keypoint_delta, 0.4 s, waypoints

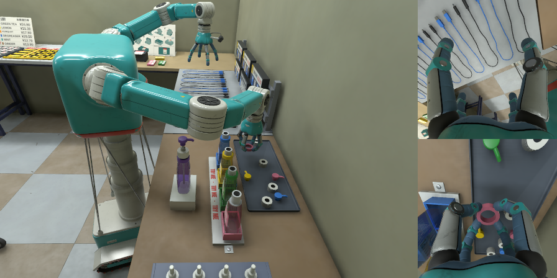R 183 527 714, 0 100 0, 78 0 -63, 31, tips 0 -21 123, 22 0 123, 0 23 123, -22 0 123. L -14 309 1146, 0 100 0, 31 0 -95, 126, tips 0 73 123, 73 0 123, 0 -73 123, -73 0 123. Base. Camera 602, 3 57 82, 100 -5 0

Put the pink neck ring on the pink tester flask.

R480396425511500491488500509t500522487i469500482m500468482r532500481 L500500500 B500500500
